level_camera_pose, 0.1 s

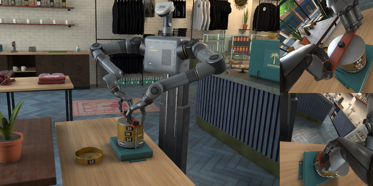R -78 521 1677, 0 100 0, 95 0 -33, 46, tips 17 16 124, 26 78 124, 6 78 125, -15 78 121. L -9 520 1481, 0 100 1, 99 0 -15, 46, tips 16 -15 124, 26 -78 124, 6 -78 124, -15 -78 121. Base. Camera 746, 0 23 97, 100 -2 0
R481630669500600500595500467046t500500500i500500500m500500500r500500500 L498630620500600501599500485046t500500500i500500500m500500500r500500500 B500500500

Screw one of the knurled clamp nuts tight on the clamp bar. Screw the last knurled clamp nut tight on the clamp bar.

R481630669500600500594500466044t500502500i500499500m500498500r500498500 L498630620500600501599500484044t500497500i500502500m500502500r500502500
